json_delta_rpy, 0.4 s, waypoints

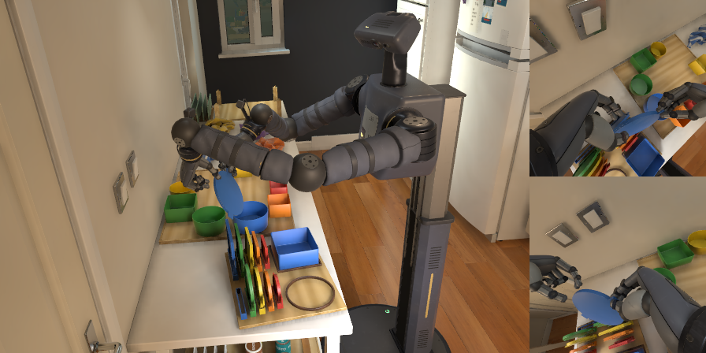R 571 19 291, 14 84 -52, 87 -36 -35, 0, tips 16 41 123, 20 53 126, 6 53 125, -12 47 122, -28 49 109. L 623 125 317, -62 -32 -71, -78 30 54, 30, tips 15 -24 125, 23 -69 126, 6 -69 125, -10 -40 66, -21 -39 59. Base. Camera 563 1279 894, -7 -89 -45, -99 11 -5

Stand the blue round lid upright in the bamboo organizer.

{"right": {"position": {"x": -0.2, "y": 0.3, "z": 0.3}, "thumb": {"thumb_x": 1.9, "thumb_y": 37.0, "thumb_z": -22.0}, "index": {"index_x": -1.2, "index_y": -27.2, "index_z": -15.2}, "middle": {"middle_x": -0.7, "middle_y": -14.1, "middle_z": -8.0}, "little": {"little_x": -0.1, "little_y": -0.1, "little_z": 0.0}}, "left": {"position": {"x": -15.2, "y": -7.9, "z": -16.8}, "rotation": {"roll": -0.2, "pitch": -1.0, "yaw": -0.4}, "thumb": {"thumb_x": 0.1, "thumb_y": 0.3, "thumb_z": 0.1}, "middle": {"middle_x": 0.8, "middle_y": -0.5, "middle_z": 0.1}, "ring": {"ring_x": 0.1, "ring_y": -0.1, "ring_z": -0.6}, "little": {"little_x": -0.5, "little_y": 0.0, "little_z": -0.4}}}
